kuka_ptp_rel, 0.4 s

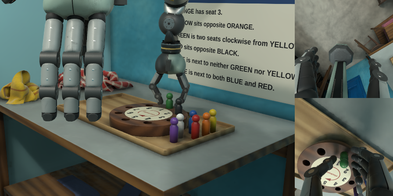R joints 93 32 113 72 67 9 -5, 343 -713 63, 1 0 -100, -98 18 -1, 37, tips 0 -28 145, 23 26 146, 0 27 146, -23 26 146. L joints 120 5 -112 97 -67 27 -88, 484 -31 253, 0 0 -100, 0 -100 0, 126, tips 0 76 145, 23 -74 147, 0 -74 147, -23 -74 147. Torso joints 741. Camera 404 419 359, 1 -97 -25, -100 -1 1

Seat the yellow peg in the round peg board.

R: PTP_REL {A1 7.66, A2 -6.05, A3 -5.30, A4 17.28, A5 0.68, A6 0.21, A7 -9.74}
R: GRIP(46.2)
L: PTP_REL {A1 -0.11, A2 -0.05, A3 -0.04, A4 0.01, A5 0.05, A6 -0.12, A7 0.05}
SET_torso({t1 1.1})
